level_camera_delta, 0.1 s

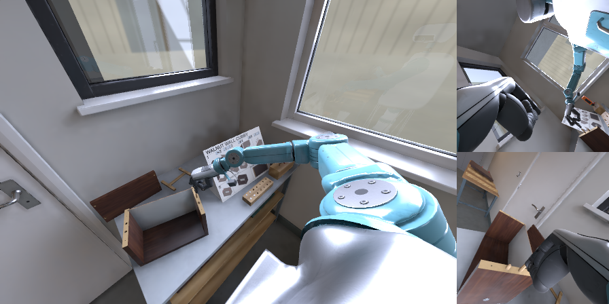R -126 497 406, -28 96 -7, -96 -27 4, 0, tips 21 44 80, 17 47 124, 6 44 74. L -339 299 30, 39 51 76, -36 85 -39, 0, tips 21 -44 80, 17 -48 124, 6 -44 74. Base. Head -44 37. Camera 1492, 0 59 80, 100 0 0

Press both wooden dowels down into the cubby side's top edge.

R496505501i500501501m500500500 L500500500t500500500i500500500m500500500 B500500500 E501500
